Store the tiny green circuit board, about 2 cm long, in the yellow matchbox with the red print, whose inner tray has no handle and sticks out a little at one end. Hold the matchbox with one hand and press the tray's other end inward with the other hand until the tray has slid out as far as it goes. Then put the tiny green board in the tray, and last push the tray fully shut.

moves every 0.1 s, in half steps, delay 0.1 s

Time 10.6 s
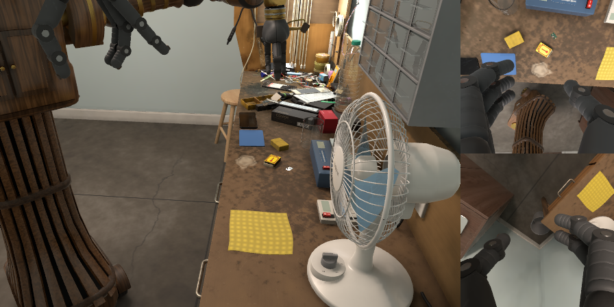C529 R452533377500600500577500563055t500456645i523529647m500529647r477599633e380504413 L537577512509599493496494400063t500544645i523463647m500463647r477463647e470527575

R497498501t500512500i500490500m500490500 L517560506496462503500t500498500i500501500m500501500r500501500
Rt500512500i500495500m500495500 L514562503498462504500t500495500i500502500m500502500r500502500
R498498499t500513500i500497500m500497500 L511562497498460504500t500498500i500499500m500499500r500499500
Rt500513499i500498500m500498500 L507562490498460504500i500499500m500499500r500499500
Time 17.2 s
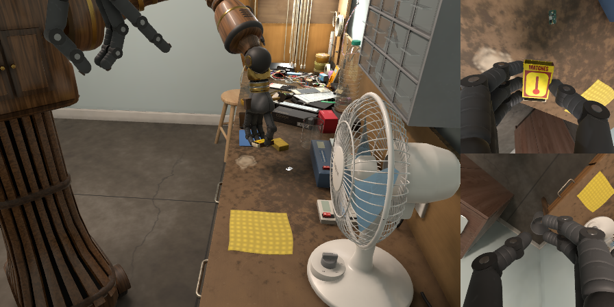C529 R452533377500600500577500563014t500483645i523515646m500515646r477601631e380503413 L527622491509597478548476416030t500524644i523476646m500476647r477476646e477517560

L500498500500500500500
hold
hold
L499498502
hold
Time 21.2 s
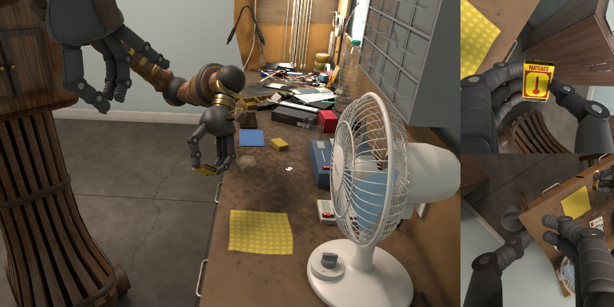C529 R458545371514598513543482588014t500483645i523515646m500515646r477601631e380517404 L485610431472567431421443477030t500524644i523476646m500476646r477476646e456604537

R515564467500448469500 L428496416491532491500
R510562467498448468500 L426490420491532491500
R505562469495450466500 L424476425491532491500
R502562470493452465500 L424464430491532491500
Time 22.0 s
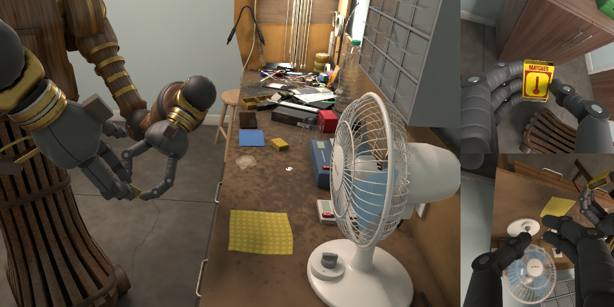C529 R462573357544585530460489591014t500483645i523515646m500515646r477601631e374550393 L452600398448563442415454526030t500524644i523476646m500476646r477476646e437610488

R487564498485468472500 L474480485497510496500
R492558521488480480500 L491492495
R496548534494490490500
R500534536497496496500
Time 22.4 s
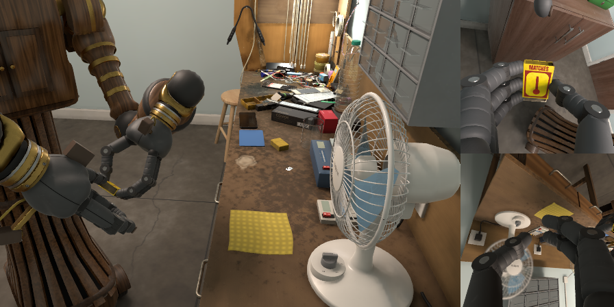C529 R459587356554578533438510578014t500483645i523515646m500515646r477601631e369568394 L446596394445563445417457535030t500524644i523476646m500476646r477476646e433608481

R500518522
hold
hold
hold
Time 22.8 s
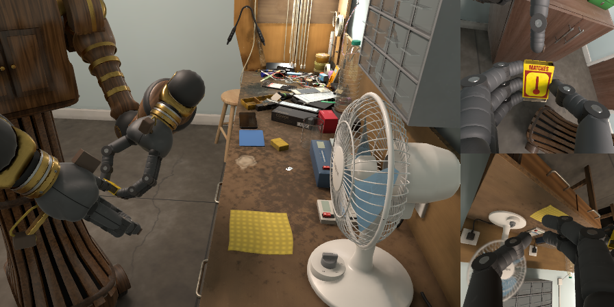C529 R459592361555577533437512577014t500483645i523515646m500515646r477601631e368575397 L446596394445563445417457535030t500524644i523476646m500476646r477476646e433608481

R497502510
R495504518499500497500
R495508518
R497508514 Lt500480493r500513496
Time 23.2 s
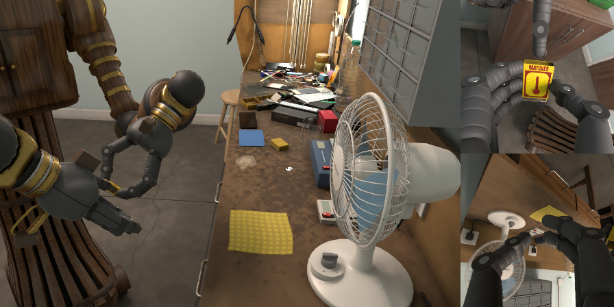C529 R459593363555577532437512577014t500483645i523515646m500515646r477601631e368578399 L446596394445563445417457535030t500524644i523476646m500476646r477476646e433608481

R500510513
R501510512r500502499
hold
R500502504r500502498
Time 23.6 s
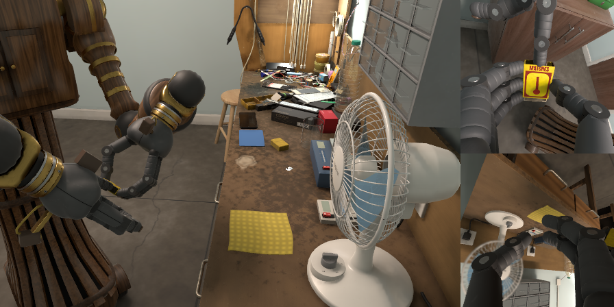C529 R459595365555576533437513577014t500483645i523515646m500515646r477601630e368580401 L446596394445563445417456534030t500524645i523477646m500476646r477476646e433608481

Rr500502498
hold
R501502503r500502498
R501504507
R500508513
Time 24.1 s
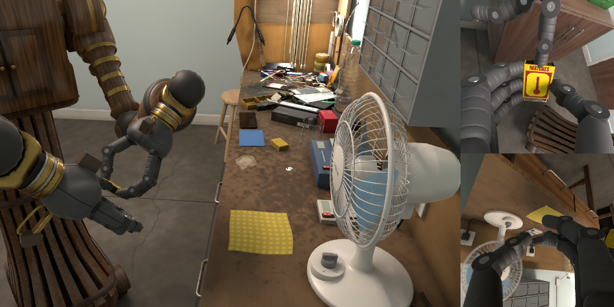C529 R459595365555576533437512577014t500483645i523515646m500515646r477602630e368581401 L446596394444563445417457535030t500524645i523477646m500476646r477476646e433608481

R501512516
R502514519r500501499
R502514519
R502514519
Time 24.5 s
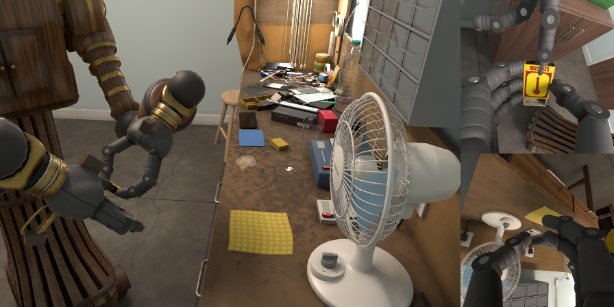C529 R458597368555577533437512576014t500483645i523515646m500515646r477602629e368583404 L446597394444563445417456535030t500524645i523477646m500476646r477476646e433608481

R502514519r500501500
R503514517
R501514516
R502512514r500501499
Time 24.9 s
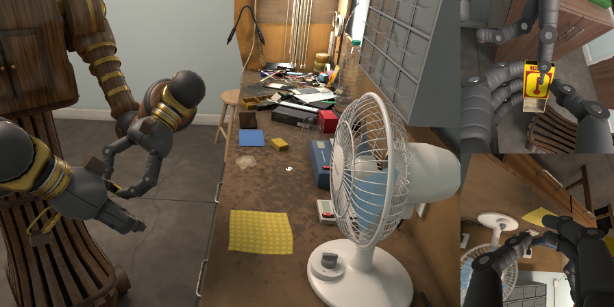C529 R458600371555576534436512576014t500483645i523515646m500515646r477603629e368585406 L446597395444563446417456534030t500524645i523477646m500476646r477476646e433608481

R503510513
hold
hold
Rr500501500
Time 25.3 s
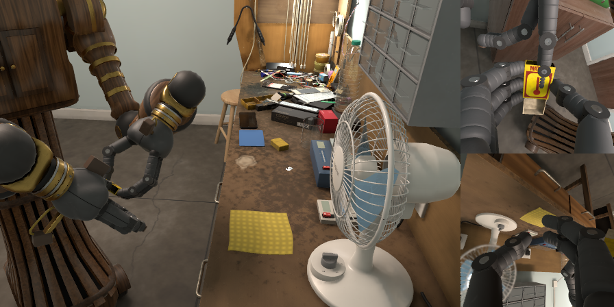C529 R458601372554576535436511576014t500483645i523515646m500515646r477603629e368586407 L446597395444563446417456535030t500524645i523477646m500476646r477476646e433608482

R503506508
hold
hold
R503510511r500499500
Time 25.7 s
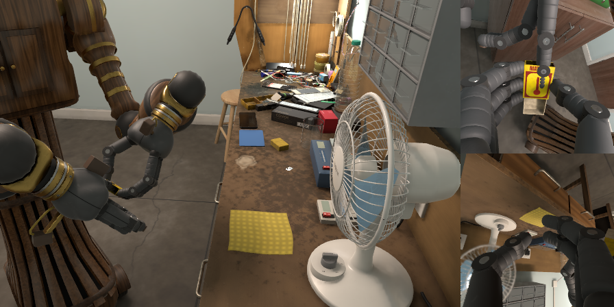C529 R458601372554576535436511576014t500483645i523515646m500515646r477603629e368586407 L446597395444563446417456534030t500524645i523477646m500476646r477476646e433608482

hold
R503510511r500499501
Rr500498501
hold
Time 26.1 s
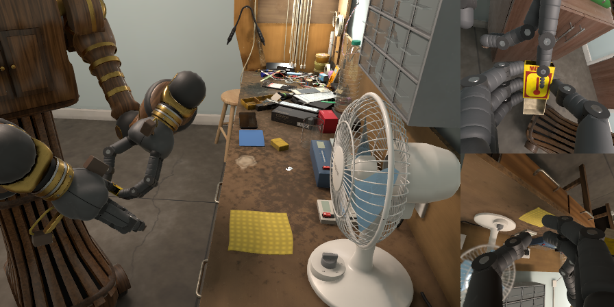C529 R458601372554576535436511576014t500483645i523515646m500515646r477601631e368586407 L446597395445563446417456534030t500524645i523477646m500476646r477476646e434608482

Rr500501498
R505506507t500496500i500504500m500504500r500502498 Lt500478492i500510497m500512497
R504498497t500487500i500513500m500513500r500500499
R504484484t500479500i500521500m500521500r500500499
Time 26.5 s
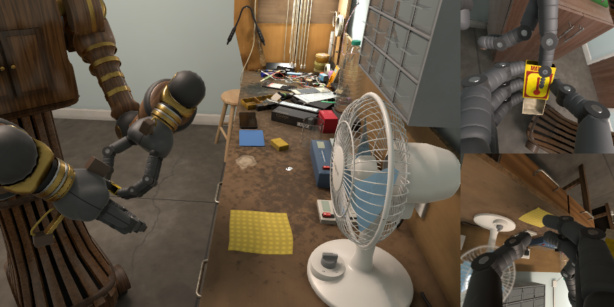C529 R458601372554576536435510576018t500482645i523517646m500517646r477603628e368586407 L446597395444563446417457535030t500525645i523478646m500477646r477476646e433608482

R502472470t500474500i500525500m500525500
R500458455t500472500i500527500m500527500r500500501
R500444442498504499500t500472500i500528500m500528500
R501434440503506504500t500470499i500526500m500526500r500499502 L501506507
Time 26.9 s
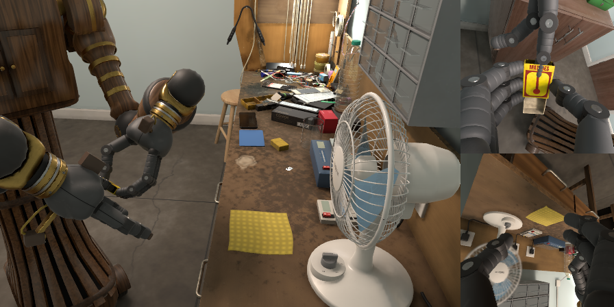C529 R459595365556577532438513577075t500454646i523546647m500546647r477603628e368582403 L446596393445562445417457535030t500524645i523477646m500476646r477476646e433607480

R505428460510518516500t500475499i500518500m500518500r500501500 L509512509507494504500
R509424482515530528500i500511500m500511500r500500499 L522520514512488506500
R512428499516534531500i500508499m500508499r500500499 L534530522519480507500
R512436506516532531500 L543536526524474510500
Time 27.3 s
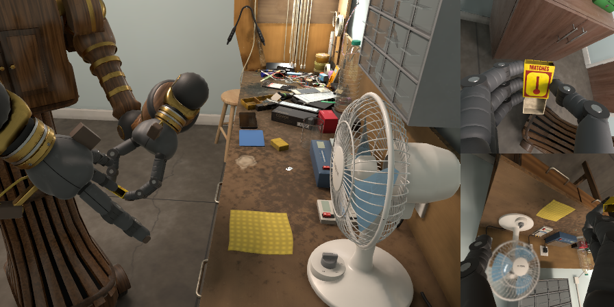C529 R460579357549582530450499587125t500427645i523570647m500570647r477602629e371564394 L450599396446565446416452526030t500524645i523477646m500476646r477476646e435608483

R510450507514528525500t500498500r500500501 L554546534529466513500
R507460504509522518500 L563554543535460515500
R504480502503512511500r500500501 L568556552537456516500
L572554557537454515500
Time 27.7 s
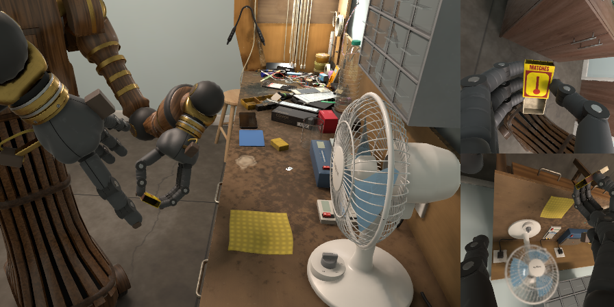C529 R462569359541587529469484594126t500424645i523574646m500574646r477603629e375546394 L462611404453572449420441490030t500524645i523477646m500476646r477476646e440609491

L572554561537452515500
L571548563536450514500
L569538567535450511500
L569526571535450511500
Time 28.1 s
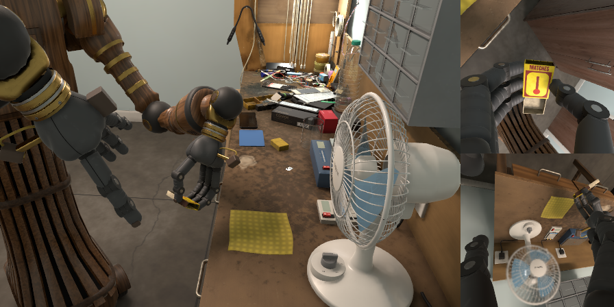C529 R462569359540587529469483594126t500424645i523574646m500574646r477602629e375545394 L479622418463581454439441446030t500524645i523477646m500476646r477476646e447609503

L569512576533448510500
L570502578533448510500
L569498580531446509500
L566498581529446508500
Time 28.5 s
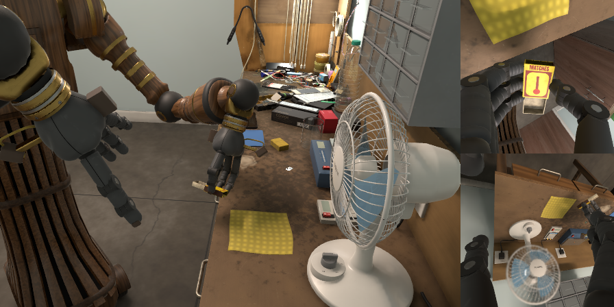C529 R462569359540587529469483594126t500424645i523574646m500574646r477602629e375545394 L494625436472589463472456415030t500524645i523477646m500476646r477476646e455605515

L566498587529446506500
L565498589529444504500
L564498591528444503500
L563498593526444502500
